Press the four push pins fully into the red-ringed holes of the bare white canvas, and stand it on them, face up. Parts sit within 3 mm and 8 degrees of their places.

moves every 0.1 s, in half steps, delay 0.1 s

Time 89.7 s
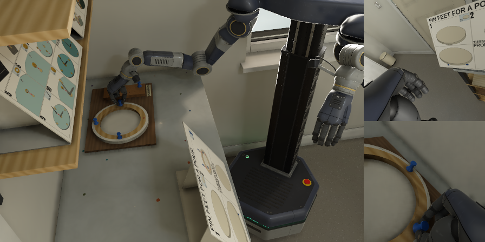C544 R412759560500600498405500468002t514533624i516555625m506545564r490543556l478542551e508729588 L592690434500600500555500584045t515483624i521423625m504423625r487423621l473421609e659694444

hold
R504514500t501504499i501495499
R502500501t500501500i500498500
R499496502t500499500i500500499r500500499
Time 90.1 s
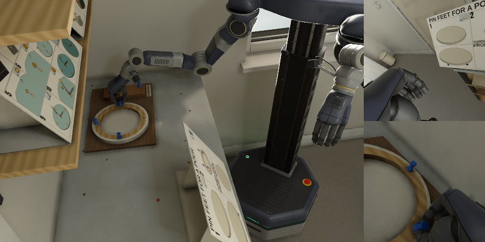C544 R412759560501600499405500468002t514533624i516555625m506544565r490543558l479542553e507729588 L592690434500600500555500584045t515483624i521423625m504423625r487423621l473421609e659694444

R502494501t500498500i500502500l500500499
R504492502t500497500i500504500
R504486502t500496500i499505500
R502466501t501489500i499514500m500500502r500500502l500500502
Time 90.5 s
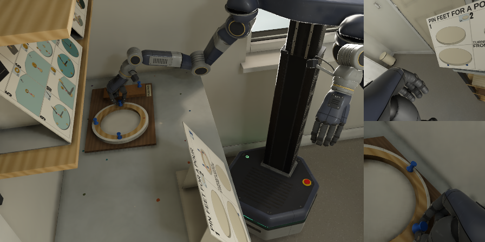C544 R412759560502600499405502468005t514530624i516557625m506544565r490543557l478542552e507729588 L591690434500600500555500584045t515483624i521423625m504423625r487423621l473421609e659694444

R503446504t501493500i499513500r500497504l500499503
R514440524m500497505r500497504e493486521
R529446547t500499500i499504500m500498505r500500502l501497504
R540466569i500502500m500500506r500500502l501498503
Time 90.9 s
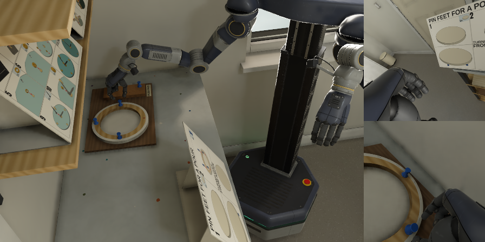C544 R413749562502600499405502468020t515522624i515570625m506543568r490540561l478541554e505727590 L591690434500600500555500584045t515483624i521423625m504423625r487423621l473421609e659694444

R549490581500500500500r500500502l501499503
R553500588501500503500r500500502
R551500587m500501501r500500502l500500502e541524500
R549504581r500500502e529524479
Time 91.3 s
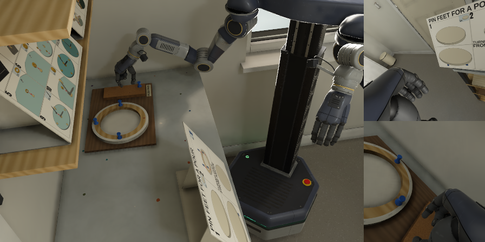C544 R422745579501600499405500468022t515521624i515572625m506543573r490540563l479539558e513730595 L591690434500600500555500584045t515483624i521423625m504423625r487423621l473421609e659694444

R542512573502500501500m500500501r500500502e521522470
R527528547e515518467
R514538521e511514472
R504526505e507506483
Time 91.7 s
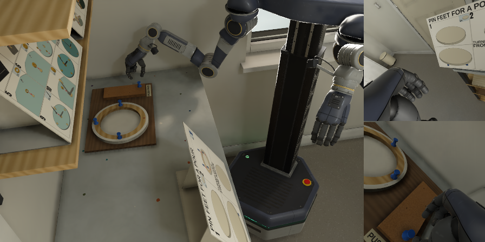C544 R431748594499600500405499468022t515521624i515573625m506543574r490541565l479539559e519735589 L591690434500600500555500584045t515483624i521423625m504423625r487423621l473421609e659694444

R502508501e500502496
hold
hold
R503514499t501503500i500497500
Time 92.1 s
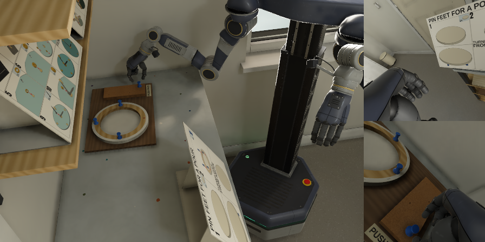C544 R431752594500600500405500468022t515521624i515573625m506543574r490541566l479539559e520736587 L591690434500600500555500584045t515483624i521423625m504423625r487423621l473421609e659694444

R503532499t501504500
R503534499t500504500i500496500
R502526501t500503500i500496500
R502514501t500503500
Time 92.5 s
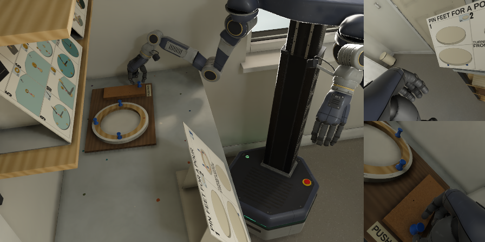C544 R431757594500600500405500468017t515525624i515570625m506543574r490541566l479539559e522737586 L591690434500600500555500584045t515483624i521423625m504423625r487423621l473421609e659694444

Rt500503500i500496500
R502498501500500500500t500503500i500496500
Rt500503500i500496500
Rt500503500i500496500
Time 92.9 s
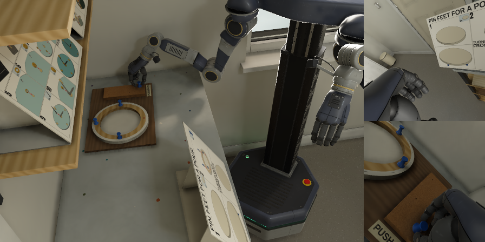C544 R431759594500600500405500468011t515528624i516565625m506543574r490541566l479539559e523738585 L591690434500600500555500584045t515483624i521423625m504423625r487423621l473421609e659694444

Rt500503500i500496500
Rt499503500i500496500
Rt499503500i500496500
Rt500503500i501496500
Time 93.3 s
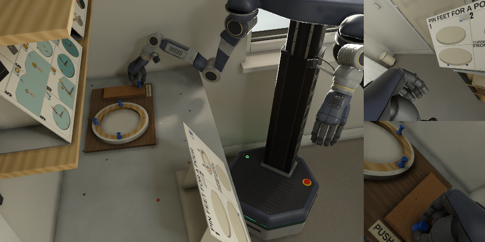C544 R431759594500600500405500468005t515532624i516560625m506543574r490541566l479539559e522738585 L591690434500600500555500584045t515483624i521423625m504423625r487423621l473421609e659694444

Rt500504500i500496500
Rt500504500i500495500
Rt500503499i500497499m500500499
Rt501507498i501493497m500500497r500500498l500501498
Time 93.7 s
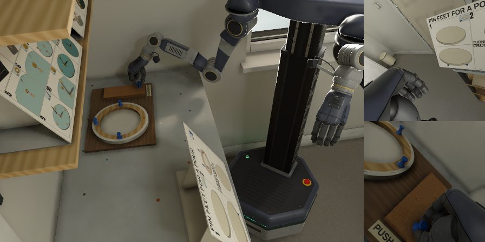C544 R431759594500600500405500468002t515534625i516557626m506543574r490541566l479539559e522738585 L591690434500600500555500584045t515483624i521423625m504423625r487423621l473421609e659694444

Rt501508497i501492496r500500497l501500497
Rt501509497i502491497m500500497l501501497
R501500503m500500497r500500497l501501497
Rm500500497r500500497
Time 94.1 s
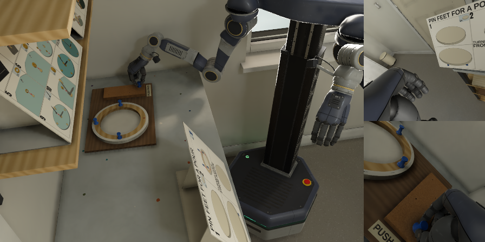C544 R431759594500600500405500468000t515535624i516556625m506543571r490541563l479539557e522738585 L591690434500600500555500584045t515483624i521423625m504423625r487423621l473421609e659694444

Rt501508498m500500497l500500498
Rm500500497r500500497l500500498
hold
R502492501m500500497r500501497l500501498
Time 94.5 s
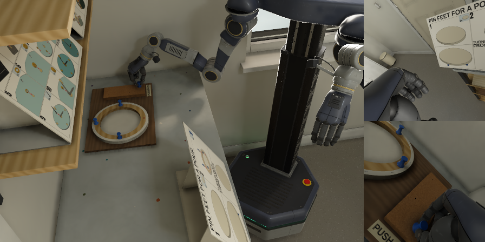C544 R431759594500600500405500468000t515535624i517556625m507544568r490541560l479540554e522737586 L591690434500600500555500584045t515483624i521423625m504423625r487423621l473421609e659694444

R502478501
R501458498
R502440492m500501498r499501499l500501499
R506442472
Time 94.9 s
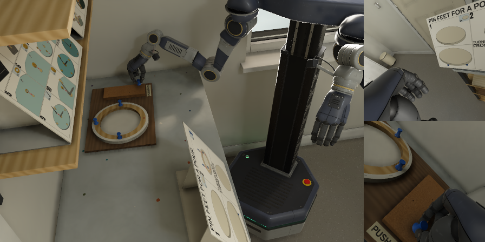C544 R431754594500600500405500468000t515535624i517556625m507544565r491541557l479541552e521737586 L591690434500600500555500584045t515483624i521423625m504423625r487423621l473421609e659694444

R514460437
R517480409
R518492399
R518496396
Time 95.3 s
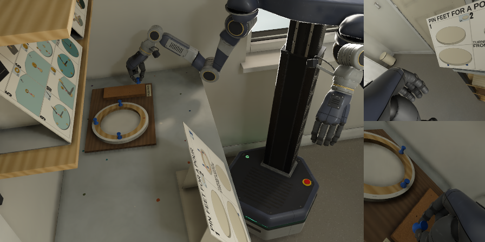C544 R433745581500600500405500468001t515535624i517556625m507545563r490542557l478542551e520737584 L591690434500600500555500584045t515483624i521423625m504423625r487423621l473421609e659694444

R519496397
R519498397
R519498397
R518500399e499500486
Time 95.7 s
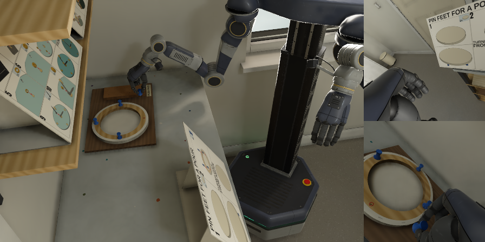C544 R437745558500600500405500468001t515535624i517556625m507545563r490542557l478542551e522739578 L591690434500600500555500584045t515483624i521423625m504423625r487423621l473421609e659694444

R517504402
R513514425
R508532461
R504534488
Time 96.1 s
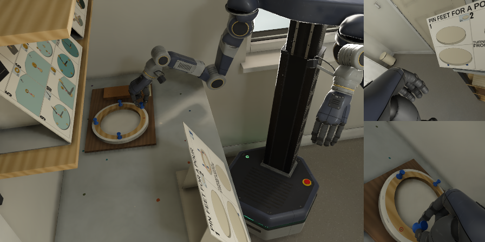C544 R441746538500600500405500468001t515535624i517556625m507545563r490542557l478542551e523739574 L591690434500600500555500584045t515483624i521423625m504423625r487423621l473421609e659694444

R503518499t502509497r500501499
hold
hold
hold
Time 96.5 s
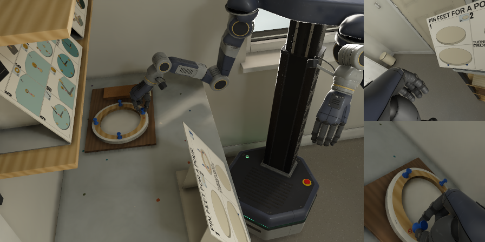C544 R441751536500600500405500468001t515535624i517556625m507545563r490543556l478542551e525740573 L591690434500600500555500584045t515483624i521423625m504423625r487423621l473421609e659694444

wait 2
R499498502
hold
R501498503
hold
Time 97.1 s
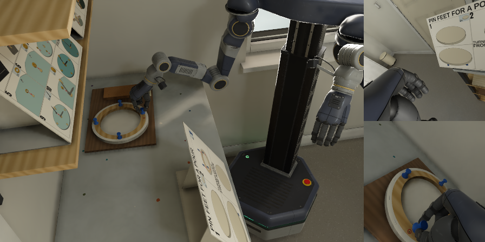C544 R441751536500600500405500468001t515535624i517556625m507545563r490543556l478542551e525740573 L591690434500600500555500584045t515483624i521423625m504423625r487423621l473421609e659694444

hold
R504510502498500504500
R506520501496500507500
R505520503
R503514504
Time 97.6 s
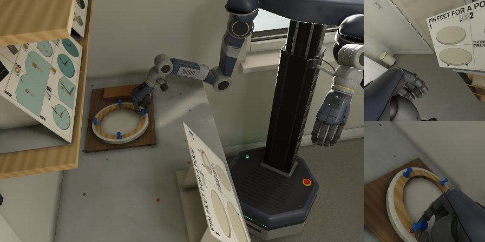C544 R442754536497600498405497468001t515535624i517556625m507545563r490543556l478542551e529741573 L591690434500600500555500584045t515483624i521423625m504423625r487423621l473421609e659694444

R502514501
R500514500
R502516501
R504518502
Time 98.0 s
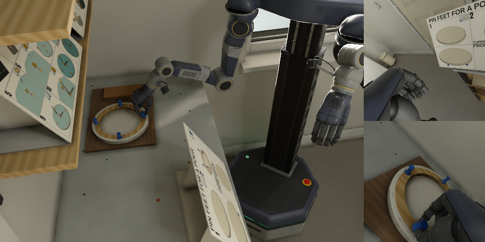C544 R442757536497600498405496468000t515535624i517556625m507545563r490543556l478542551e531742573 L591690434500600500555500584045t515483624i521423625m504423625r487423621l473421609e659694444

R505524503
R504528502t502508498
R504528502
R505530503
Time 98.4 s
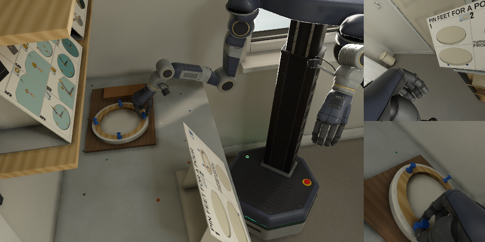C544 R442759536496600498405495468000t516535624i517557625m507545563r490543556l478542551e533742572 L591690434500600500555500584045t515483624i521423625m504423625r487423621l473421609e659694444

Rt500506499i501492498
Rm500500501r500500501l500500501
R504526502
hold
hold
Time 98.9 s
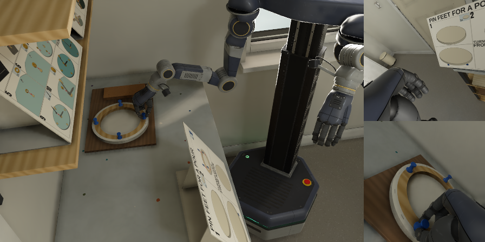C544 R442759536495600498405495468000t516536624i517558626m507545564r490543557l478542552e534742572 L592690433500600500555500584045t515483624i521423625m504423625r487423621l473421609e659694444

R504512502t500504499i500493498m500500501r500500501 L493506508e506500501
R502500501t500501499i500498499r500499500 L491516513e512500504
R502496501t500499500i500501500m500500499r500500499 L491518516e513500505
R502494501t500498500i500502500m500500499r500500499 L493518517e513500505
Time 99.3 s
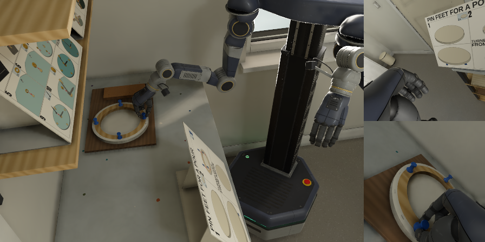C544 R442759536497600498405497468002t515535624i516558626m507545565r490542557l478542552e533742572 L590693435500600500555500584045t515483624i521423625m504423625r487423621l473421609e660694444

R504492502t500497500i500504500 L494526519e515498506
R502488501t500496500i500504500 L491534520e519496506
R501466503t500488500i499512499m500501503r500498503l500500502 L489536521e522492505
R503442499500498500500t500490500m500501504r500498506l501498505 L487536520e520488504
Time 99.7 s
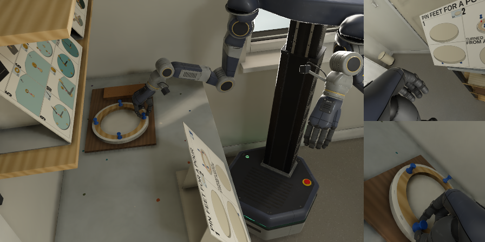C544 R442757536497600498405497468008t515531624i516562626m507545564r490542557l478542552e532742573 L588699439500600500555500584045t515483624i521423625m504423625r487423621l473421609e664694445

R522430489500492500500m500500505r500499506l500499504 L487536520e517486502
R542430477500484500500m500498507r500500504 L489536521e512488502
R565444464501476498500r500500502l500500502 L489536521e504500502
R581458455501470498500m500499504r500500502 L489536521
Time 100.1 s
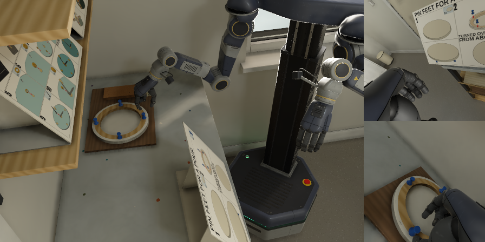C544 R448742533497600498408496460021t515522624i515572625m507544571r490541563l478541557e527741573 L585708443500600500555500584045t515483624i521423625m504423625r487423621l473421609e667691446

R587464452501466498500r500500502 L489538521
R588466450502466496500r500500502l501500501 L487538520
R588466450502466496500e489498499 L486536522
R587466452501466498500l500499501e482496499 L487534520
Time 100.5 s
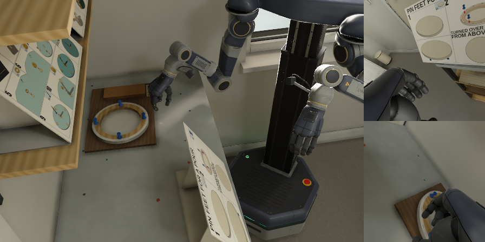C544 R468734522498600499421498439021t515522624i515572625m507543574r490540566l478540558e528741572 L582716447500600500555500584045t515483624i521423625m504423625r487423621l473421609e666695447

R587466454501466498500l500499501 L490530518
R586466451501466498500 L492524514
R576470457502470496500 L493520512
R561476467502476496500 L494518511
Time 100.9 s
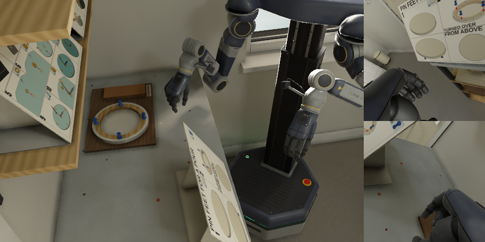C544 R486727512499600500439499421021t515522624i515572625m507543574r490540566l478539559e523740570 L579722450500600500555500584045t515483624i521423625m504423625r487423621l473421609e663698447

R536486481 L495512509500502500500
R512494495498496499500
L501498503
R501500503
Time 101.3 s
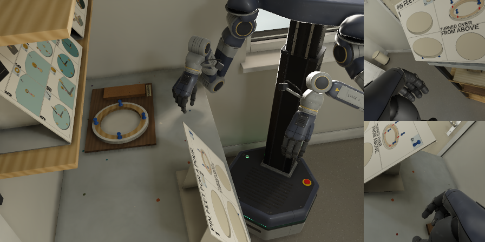C544 R493725508500600500445500416021t515522624i515572625m507543574r490540566l478539559e519738568 L578725451500600500555500583045t515483624i521423625m504423625r487423621l473421609e663700448

hold
hold
R500500500
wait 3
R502500501t500496501i500505501m499500504r500500501
Rt500486502i501515502m499502520r500498512l501498505
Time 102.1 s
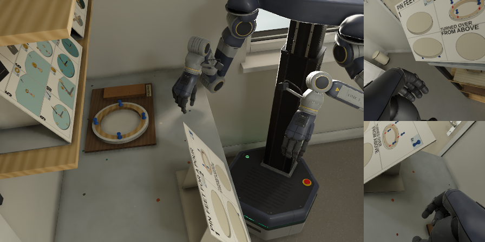C544 R492725508500600500445500416021t515522624i515572625m507543574r490540566l478539559e519739568 L578725451500600500555500583045t515483624i521423625m504423625r487423621l473421609e663700448

Rt500475501i501525501m497522542r498509538l501500525
Rt500472498i503523499m497555545r497539553l497524546
Rt500480497i505518497m499553528r496564540l492559538
Rm501538508r499549517l492562515
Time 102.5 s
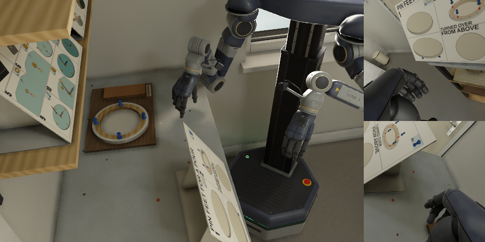C544 R493725508500600500445500416080t515494625i517600626m503579624r487562617l478549600e520739568 L578725451500600500555500583045t515483624i521423625m504423625r487423621l473421609e663700448

Rm501517500r501525500l496537498
Rr501512498l500513495
R501498503l501504498
R501488503l500504498e497488501 L502490501e501484498
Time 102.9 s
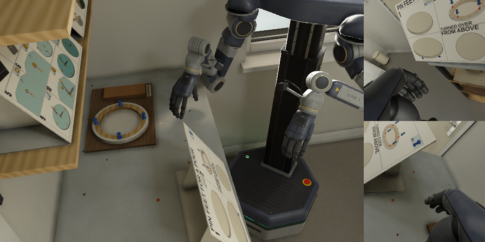C544 R493725508500600500445500416096t515488623i521605625m504606626r487604622l472601604e520739568 L578725451500600500555500583045t515483624i521423625m504423625r487423621l473421609e663700448

R501472503e499472502 L502472501e501466498
R502458501e497458501 L501458503e499458497
R502452501e492454498 L501450503e495456497
R501450503e488454496 L501450503e495456497
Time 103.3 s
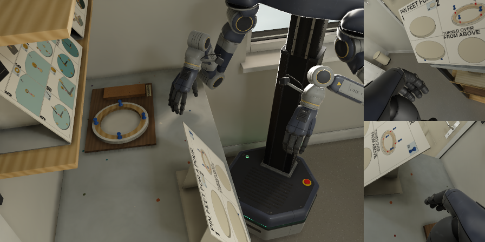C544 R493718508500600500445500416096t515488623i521605625m504606626r487607622l472604602e519733568 L578718451500600500555500583045t515483624i521423625m504423625r487423621l473421609e663694447

R501454503e492456498 L501454503e496458498
R502466501e508462502 L502466501e502462501
R502484501e518478505 L502482501e504476505
R501496503e511492501 Le503492504
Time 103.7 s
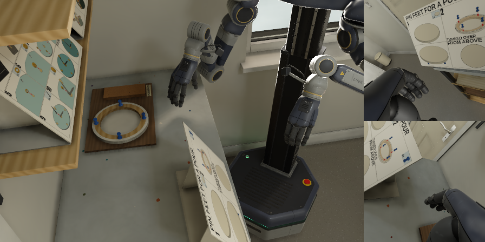C544 R493709508500600500445500416096t515488623i521605625m504606626r487607622l472604602e518724568 L578709451500600500555500583045t515483624i521423625m504423625r487423621l473421609e662685447

hold
hold
hold
hold
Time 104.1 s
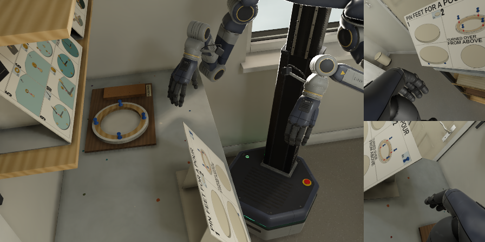C544 R493709508500600500445500416096t515488623i521605625m504606626r487607622l472604602e520723568 L578709451500600500555500583045t515483624i521423625m504423625r487423621l473421609e663684447

B500500496
B500501487
L501500503 B501502476
B502502465
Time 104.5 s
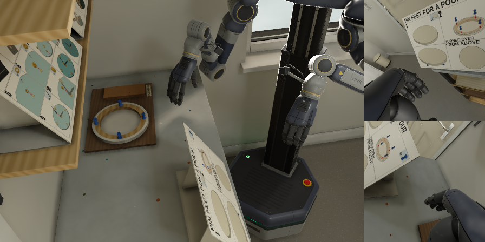C544 R492709511500600500443500418096t515488623i521605625m504606626r487607622l472604602e520723569 L576709452500600500557500582045t515483624i521423625m504423625r487423621l473421609e661684446

B502503456
B502503447
B502504439
B502504433
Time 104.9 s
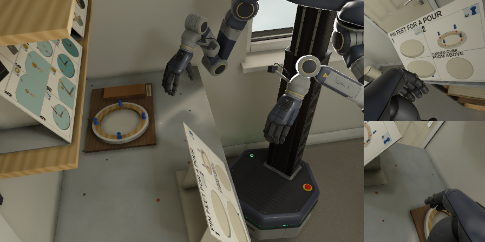C544 R487709526500600500432500427096t515488623i521605625m504606626r487607622l472604602e523723579 L562709455500600500569500573045t515483624i521423625m504423625r487423621l473421609e647684438

B502504428
B503504424
B503505423
B503505423
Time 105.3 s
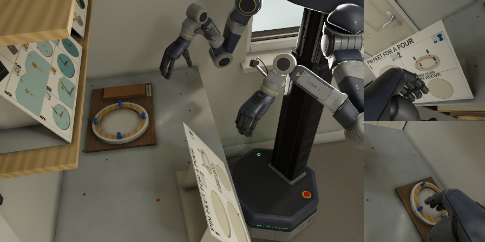C544 R484709550500600500417500444096t515488623i521605625m504606626r487607622l472604602e531723594 L541709465500600500583500555045t515483624i521423625m504423625r487423621l473421609e621684429

B503505424
B503504426
B502504431
B502504437
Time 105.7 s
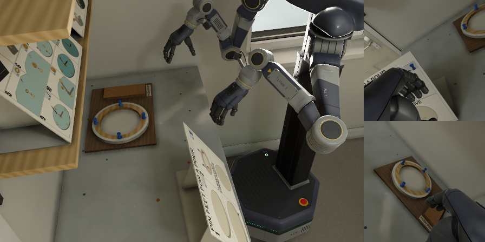C544 R487709575500600500407500465096t515488623i521605625m504606626r487607622l471604602e542723607 L523709479500600500594500535045t515483624i521423625m504423625r487423621l473421609e592684426

B502504444
B502503452
B501502461
B501502472
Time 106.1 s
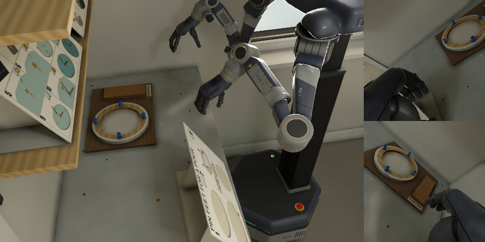C544 R492709592500600500402500480096t515488623i521605625m504606626r487607622l471604602e553723615 L512709492500600500598500519045t515483624i521423625m504423625r487423621l473421609e570684428

B501501483
B500500493
hold
hold
